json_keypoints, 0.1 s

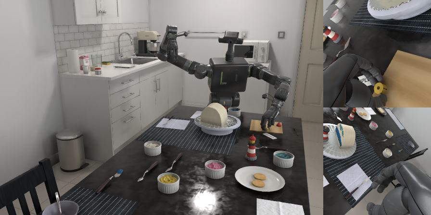R 333 -449 395, 0 0 -100, 100 1 0, 27, tips 15 26 125, 24 68 125, 6 68 125, -10 40 66, -21 39 59. L 717 85 22, 0 0 -100, -61 79 0, 23, tips 15 -28 124, 24 -66 125, 6 -66 125, -10 -40 66, -21 -39 60. Base. Camera 2330 -579 664, -96 2 -29, 2 100 -2
{"right": {"points": [333.2, -449.1, 514.8, 309.8, -449.1, 394.8, 356.6, -448.9, 394.8], "thumb": [14.8, 25.9, 124.6], "index": [23.7, 67.7, 125.3], "middle": [5.8, 67.6, 124.9], "ring": [-9.9, 40.4, 66.0], "little": [-21.0, 39.4, 59.5]}, "left": {"points": [717.6, 84.5, 142.4, 704.1, 102.0, 22.5, 730.4, 67.8, 22.3], "thumb": [14.9, -28.0, 124.3], "index": [23.7, -66.2, 125.2], "middle": [6.4, -66.0, 125.0], "ring": [-9.7, -39.9, 66.1], "little": [-21.4, -39.1, 59.9]}, "base": [0.0, 0.0, 0.000]}

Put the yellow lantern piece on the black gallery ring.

{"right": {"points": [332.8, -449.2, 514.8, 309.5, -449.2, 394.7, 356.6, -448.9, 394.8], "thumb": [15.0, 25.3, 124.6], "index": [23.6, 67.8, 125.3], "middle": [5.8, 67.0, 124.8], "ring": [-9.9, 40.3, 65.4], "little": [-21.4, 39.5, 58.9]}, "left": {"points": [717.1, 83.9, 142.4, 706.0, 98.6, 22.5, 727.9, 70.1, 22.4], "thumb": [14.8, -31.1, 124.3], "index": [23.7, -62.2, 125.2], "middle": [6.4, -62.0, 125.0], "ring": [-9.7, -39.5, 66.1], "little": [-21.3, -39.2, 59.9]}}
